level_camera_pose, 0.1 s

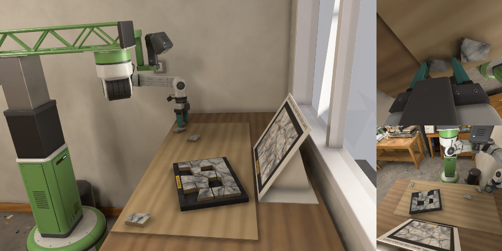R -72 572 1595, 0 100 0, -46 0 -89, 60. Base. Camera 605, -3 35 94, 100 7 0
R482643649500600500454500411060 B500500500

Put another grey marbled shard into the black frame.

R482643649500600500454500411024
